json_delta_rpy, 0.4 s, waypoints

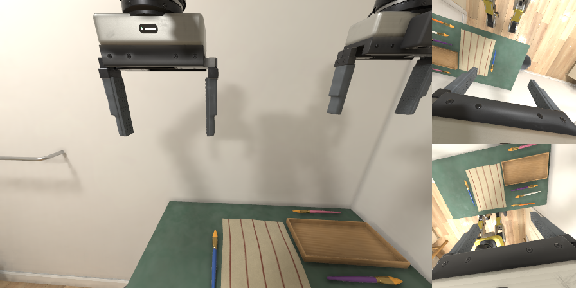R 384 -263 488, 0 0 -100, 0 -100 0, 110. L 334 68 466, 0 0 -100, 0 100 0, 110. Base. Head 0 20. Camera 133 0 513, 94 0 -34, 0 -100 0

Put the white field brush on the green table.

{"right": {"position": {"x": 1.0, "y": 1.0, "z": 0.0}, "rotation": {"roll": -0.1, "pitch": 0.1, "yaw": 0.0}}, "left": {"position": {"x": 0.3, "y": 0.5, "z": -0.1}, "rotation": {"roll": -0.1, "pitch": 0.0, "yaw": 0.0}}, "base": {"forward": 2.0, "left": -0.1, "turn_left": -5.8}}
